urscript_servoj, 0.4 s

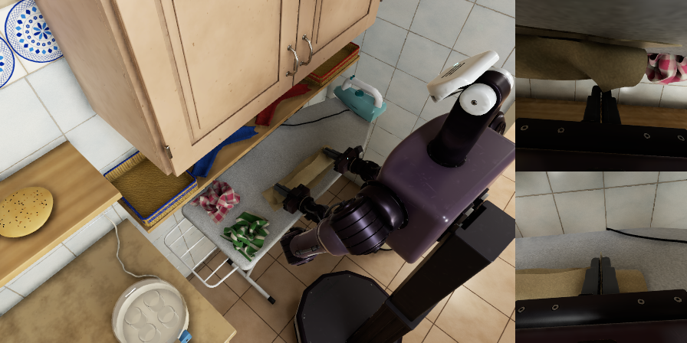R joints -20 9 -6 84 -1 17 6, 503 -214 942, 97 14 -17, 15 -99 0, 3. L joints 25 10 -106 58 83 -39 48, 495 69 946, 97 14 -17, -14 99 0, 2. Torso joints 945. Base. Camera -73 606 2140, 46 -36 -81, -63 -78 -2
servoj([-0.3519, 0.1594, -0.1020, 1.4685, -0.0137, 0.2981, 0.1061]) # right
rq_move(249) # right
servoj([0.4398, 0.1697, -1.8422, 1.0125, 1.4536, -0.6864, 0.8387]) # left
rq_move(250) # left
set_torso([0.945])
set_base([0.000, 0.000, 0.0000])

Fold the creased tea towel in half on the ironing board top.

servoj([-0.3485, 0.1662, -0.0963, 1.5499, -0.0225, 0.1874, 0.1172]) # right
rq_move(244) # right
servoj([0.4344, 0.2323, -1.7261, 1.1545, 1.4089, -0.6481, 0.7351]) # left
rq_move(255) # left
